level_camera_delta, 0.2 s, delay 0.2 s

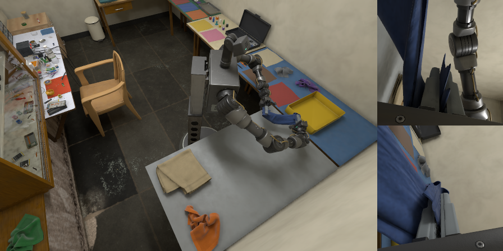R 841 1104 840, 18 0 98, 16 -99 -3, 4. L 599 1086 858, -19 0 -98, 5 -100 -1, 4. Base. Camera 2038, 1 83 56, 100 -1 0

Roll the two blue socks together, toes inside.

R499499499500500499499 L505499499507500534499 B500500500
